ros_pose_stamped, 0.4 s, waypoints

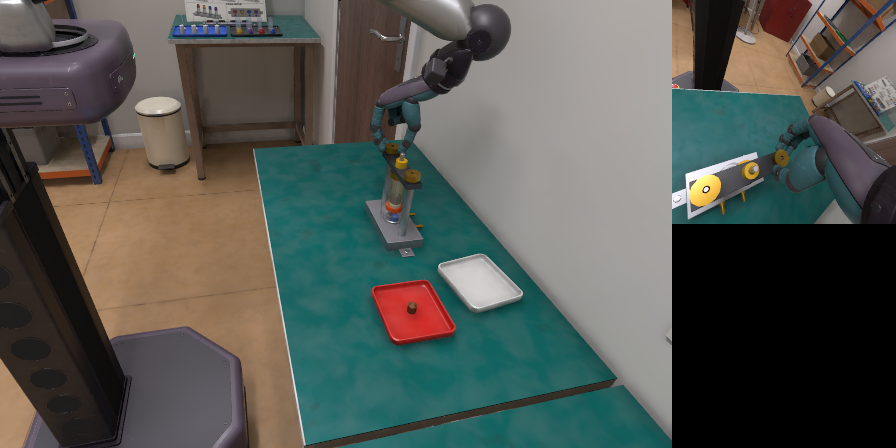R 587 -16 150, 0 -1 -100, -70 72 -1, 19, tips 14 29 124, 24 63 125, 6 62 125, -10 43 56, -22 42 51. Base. Camera 306 -677 485, 21 78 -59, 97 -23 5
pose: {position: {x: 0.5872, y: -0.0163, z: 0.1502}, orientation: {x: -0.376, y: 0.927, z: -0.005, w: 0.000}}
gripper: {position: 0.0189}
thumb: {thumb_x: 0.0141, thumb_y: 0.0288, thumb_z: 0.1238}
index: {index_x: 0.0240, index_y: 0.0630, index_z: 0.1246}
middle: {middle_x: 0.0058, middle_y: 0.0624, middle_z: 0.1248}
ring: {ring_x: -0.0100, ring_y: 0.0431, ring_z: 0.0556}
little: {little_x: -0.0220, little_y: 0.0416, little_z: 0.0508}
base: {forward: 0.0000, left: 0.0000, turn_left: 0.000}

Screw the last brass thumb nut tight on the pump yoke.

pose: {position: {x: 0.5868, y: -0.0174, z: 0.1508}, orientation: {x: 0.162, y: 0.987, z: -0.001, w: -0.001}}
gripper: {position: 0.0039}
thumb: {thumb_x: 0.0182, thumb_y: 0.0457, thumb_z: 0.1198}
index: {index_x: 0.0230, index_y: 0.0576, index_z: 0.1231}
middle: {middle_x: 0.0063, middle_y: 0.0555, middle_z: 0.1222}
ring: {ring_x: -0.0102, ring_y: 0.0434, ring_z: 0.0555}
little: {little_x: -0.0212, little_y: 0.0407, little_z: 0.0513}
base: {forward: -0.0001, left: 0.0000, turn_left: 0.000}
